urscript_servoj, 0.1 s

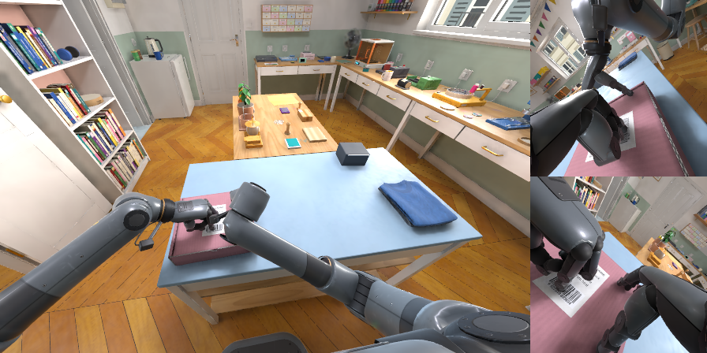R joints 22 14 -48 117 -2 -92 47, 497 19 78, 4 1 -100, 98 17 4, 96, tips 17 -13 122, 29 104 124, 6 107 125, -18 107 121. L joints 12 60 -24 128 86 -53 -33, 462 113 76, 7 -26 -96, -27 92 -27, 0, tips 24 -44 81, 23 -47 124, 6 -44 75, -13 -40 67. Torso joints 580. Base. Head -9 43. Camera 131 -12 580, 72 -11 -68, -15 -99 0
servoj([0.3793, 0.2365, -0.8297, 2.0404, -0.0421, -1.6074, 0.8171]) # right
rq_move(0) # right
set_thumb([0.017, -0.013, 0.122]) # right
set_index([0.029, 0.104, 0.124]) # right
set_middle([0.006, 0.107, 0.125]) # right
set_ring([-0.018, 0.107, 0.121]) # right
servoj([0.2044, 1.0432, -0.4106, 2.2284, 1.5076, -0.9270, -0.5677]) # left
rq_move(255) # left
set_thumb([0.024, -0.044, 0.081]) # left
set_index([0.023, -0.047, 0.124]) # left
set_middle([0.006, -0.044, 0.075]) # left
set_ring([-0.013, -0.040, 0.067]) # left
set_torso([0.580])
set_base([0.000, 0.000, 0.0000])
set_head([-0.1500, 0.7497])

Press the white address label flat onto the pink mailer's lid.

servoj([0.3778, 0.2372, -0.8290, 2.0329, -0.0389, -1.6012, 0.8168]) # right
set_index([0.029, 0.106, 0.124]) # right
servoj([0.2065, 1.0401, -0.4159, 2.2237, 1.5051, -0.9275, -0.5680]) # left
set_thumb([0.024, -0.045, 0.081]) # left
set_index([0.023, -0.049, 0.125]) # left
set_ring([-0.013, -0.040, 0.066]) # left
set_head([-0.1519, 0.7497])
